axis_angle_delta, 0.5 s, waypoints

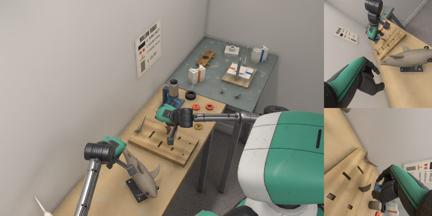R 626 -87 108, 31 -40 -86, 88 45 11, 16, tips 15 25 124, 15 68 125, 6 44 74, -10 41 66, -21 39 60. L 506 225 204, 24 15 -96, -51 86 1, 16, tips 15 -25 125, 15 -68 125, 6 -44 74, -10 -41 66, -22 -39 59. Base. Camera -103 437 1056, 60 -41 -69, -57 -82 -1

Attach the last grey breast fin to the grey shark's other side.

right position: -0.1 -0.2 -2.3; rotation: -0.73 0.52 0.44 1.1; gripper: 0.7; thumb: 0.0 0.6 0.0; index: 0.0 -0.7 0.0; middle: 0.0 0.0 0.0; ring: 0.0 0.0 -0.1; little: 0.0 0.0 0.0
left position: 0.0 0.0 0.1; rotation: -0.04 0.83 -0.56 0.1; gripper: 1.5; thumb: 0.0 0.0 0.0; index: 0.0 0.0 0.0; middle: 0.0 0.0 0.0; ring: 0.0 0.0 0.0; little: 0.0 0.0 0.0
base: 0.0 0.0 0.0
